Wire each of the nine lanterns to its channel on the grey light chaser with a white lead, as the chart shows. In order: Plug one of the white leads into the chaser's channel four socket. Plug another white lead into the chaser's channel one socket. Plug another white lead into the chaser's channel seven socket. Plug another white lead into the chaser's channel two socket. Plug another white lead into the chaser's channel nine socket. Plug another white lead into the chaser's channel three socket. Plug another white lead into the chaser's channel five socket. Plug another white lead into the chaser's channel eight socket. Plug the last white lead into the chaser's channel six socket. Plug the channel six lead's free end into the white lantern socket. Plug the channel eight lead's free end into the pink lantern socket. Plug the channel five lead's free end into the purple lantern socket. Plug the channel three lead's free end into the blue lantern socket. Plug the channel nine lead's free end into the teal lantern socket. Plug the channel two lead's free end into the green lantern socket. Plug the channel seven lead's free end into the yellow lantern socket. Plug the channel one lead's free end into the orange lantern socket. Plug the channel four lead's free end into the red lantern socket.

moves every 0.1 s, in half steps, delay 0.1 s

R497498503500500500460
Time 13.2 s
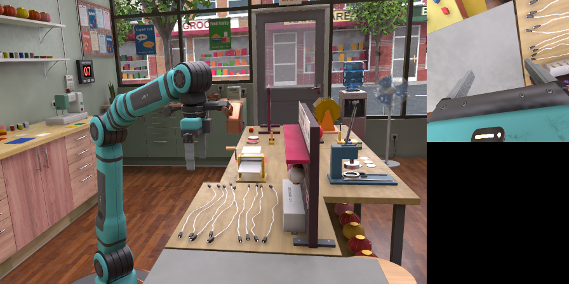C513 R484571494500600500523500597110

R499498504500500497460
R502498507498498493460
R507498511497496485460
R513498516493496476460
R519500521494494466480
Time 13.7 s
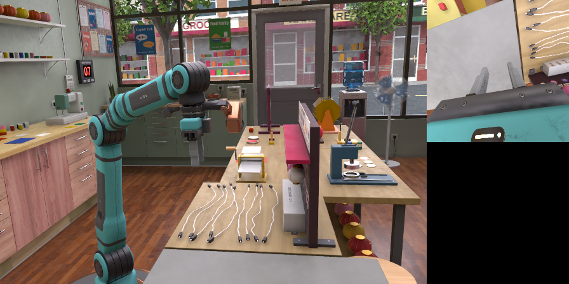C513 R484571495505600499522500598031

R525504526492494460500
R530508530491494454500
R533512532491496451500
R535516536491498448500
R536520538492500447500
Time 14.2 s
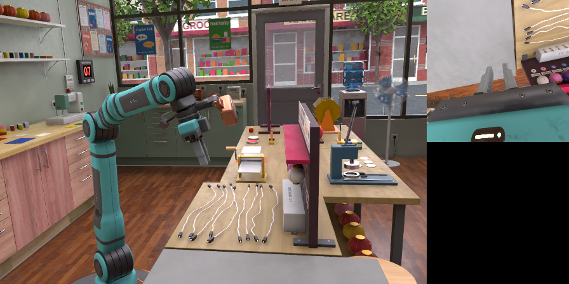C513 R490573500533594495518499598022

R538524539494504448500
R538526539494506448500
R539530540495510449500
R538532542495512449500
R538536542498514449500
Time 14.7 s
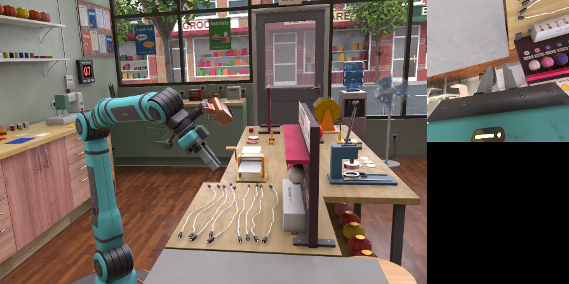C513 R498579508563577489520497598022

R538538539498516449500
R538542539498520452500
R538544539500522453500
R538548542502526457500
R538550542503528458500
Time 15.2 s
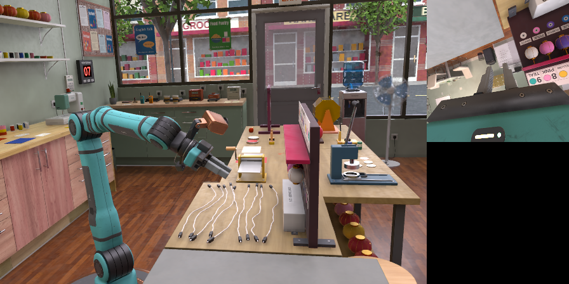C513 R507587515583551479530489595022

R540554543503532461500
R540558543506534464500
R541564541508536468500
R543566543509540474500
R541564541509542479500
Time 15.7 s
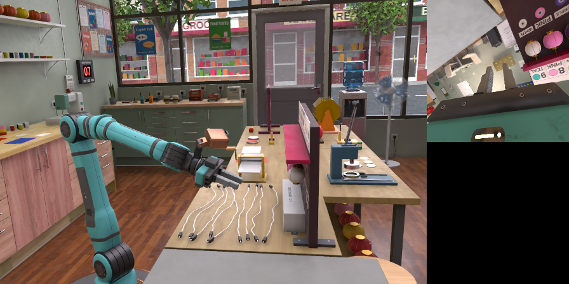C513 R516599524587530461546476585022

R538562539510540488500
R535560536511540493500
R535562534511542499500
R536566535512544505500
R535566534511546509500
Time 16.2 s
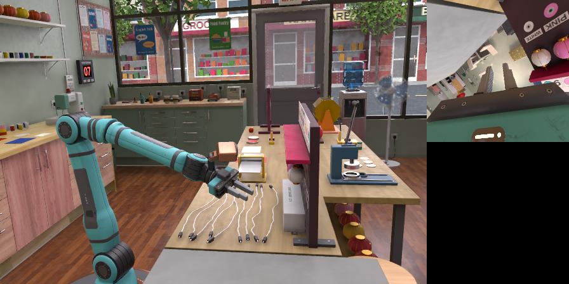C513 R524612531575528440566466567022

R535564534511546512500
R531562531511546515500
R528558528510544519500
R527556524511544522500
R523554522512544523500
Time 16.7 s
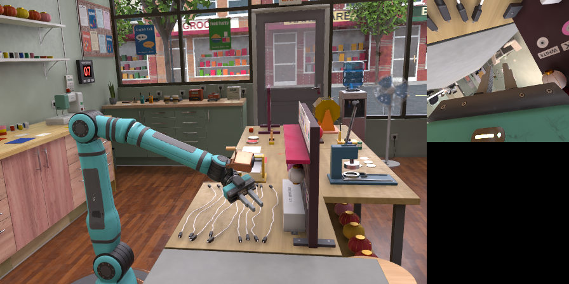C513 R531625537549539422586469540022

R522554518511544525500
R519552515511544525500
R517550511510544526500
R513546506511544527500
R510542500511542527500
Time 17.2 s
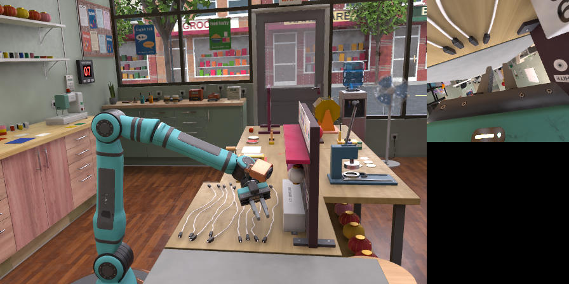C513 R535636540517551415598483509022

R504538495511540525500
R499532489509534520500
R494524482509526515500
R494516479505516509500
R494508482503510505500
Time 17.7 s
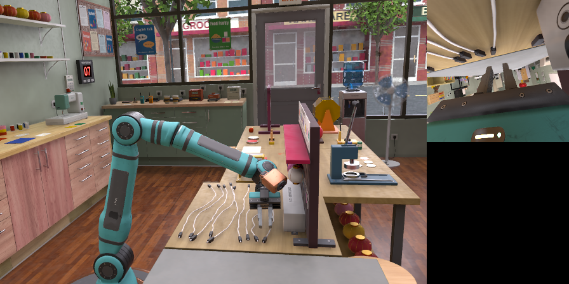C513 R536643538488557419599498485022

R495506488
hold
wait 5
R497496500
R497494500
hold
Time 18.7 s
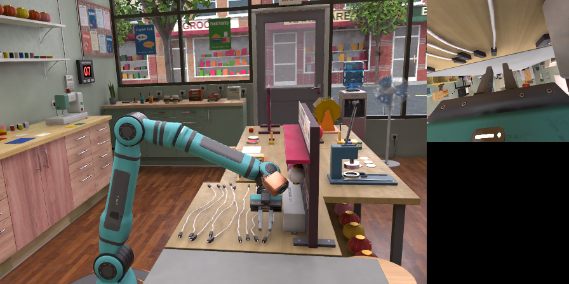C513 R536644536485557420598500482022

hold
hold
R497498500500500500497
R497502500500500500497
R497506500
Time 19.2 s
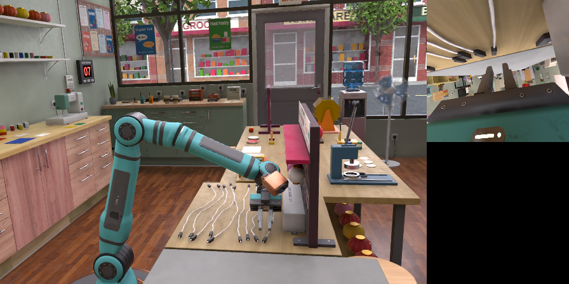C513 R535644536485557420598500482019

R497512500500498500500
R497518500
R497522500
R499524502498498499500
R499524502
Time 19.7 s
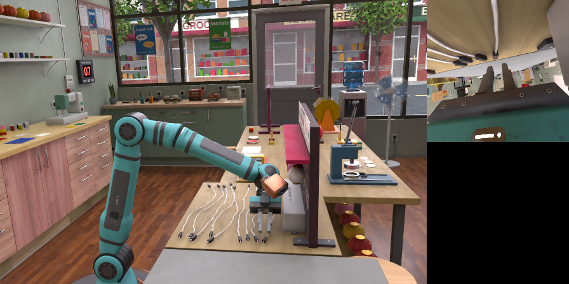C513 R535647536485557419598500482019

R499522502500498500500
R497518500500498500500
R497514500
hold
hold
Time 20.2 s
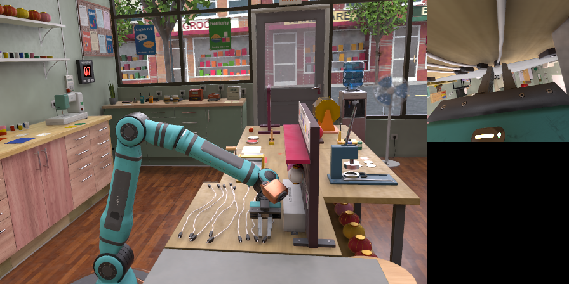C513 R535651537487557419599500484019

hold
hold
R498498499500500500481
hold
hold
hold
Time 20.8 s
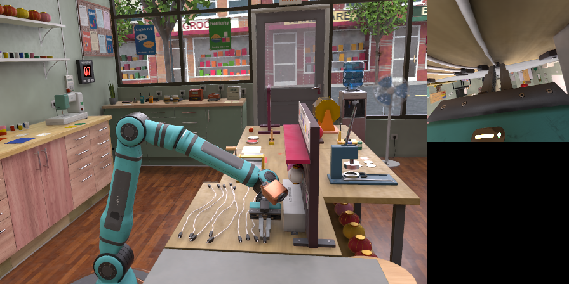C513 R535652537487557419599500484011

R499496502
R499492502501498498500
R499480502501496496500
R499464502501490496500
R499446507501482493500
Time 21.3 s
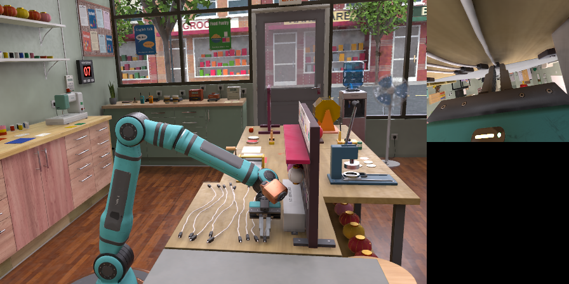C513 R535651537488557419599499485010

R499430517502472491500
R500422531500464490500
R502418545500456490500
R505426561498452493500
R507436576498450496500
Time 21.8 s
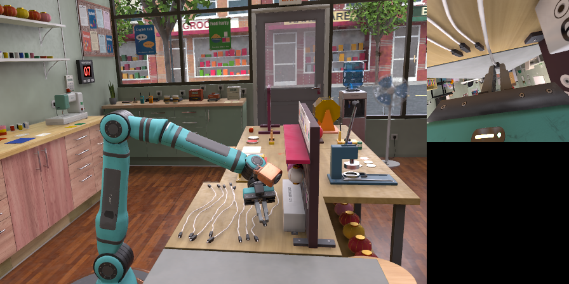C513 R536637542509558419600494507010

R508450584497450497500
R510460591497450500500
R511472594497450500500
R511480597496450502500
R511488597495452503500
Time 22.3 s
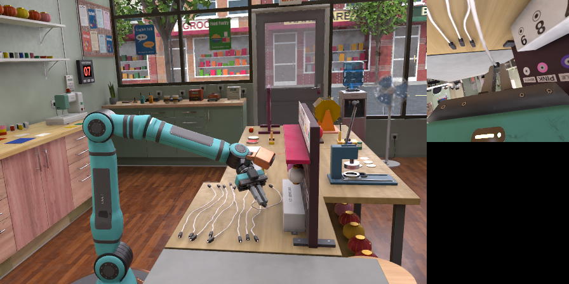C513 R538628559537556426591494540010

R512494598493452505500
R514500600493450505500
R516504601493450505500
R517508599492450506500
R518514601491452505500
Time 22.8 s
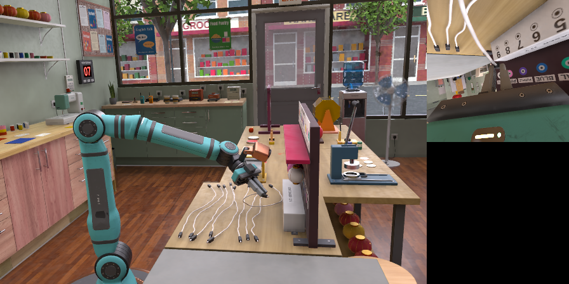C513 R541628579558554439573500569010

R520520599489452507500
R522526599489452507500
R525534596490452510500
R530542592488452511500
R535548583488454511500
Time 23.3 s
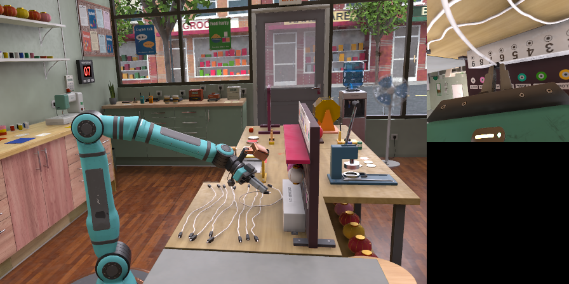C513 R546632599572553456546509588010

R541556570487456510500
R541554554488462508500
R540548536491470508500
R533534519493480505500
R525518508497488503500
